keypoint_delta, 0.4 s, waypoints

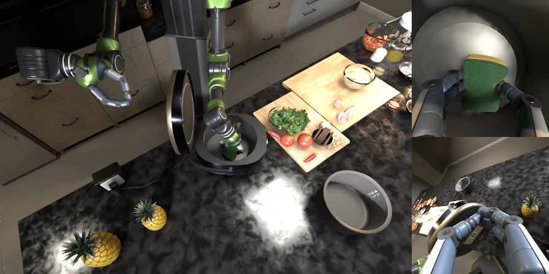R -254 449 404, 71 59 -38, -66 38 -65, 0, tips 0 -3 144, 12 5 146, -12 5 146. L 73 907 472, 8 100 3, 83 -5 -55, 40, tips 0 31 146, 12 -26 147, -12 -26 147. Camera 967, -5 86 52, 100 6 0

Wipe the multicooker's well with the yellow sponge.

R499500499501501499501501499t500501500i500500499m500500499 L528501485486501508511500492t500495499i500504499m500504500
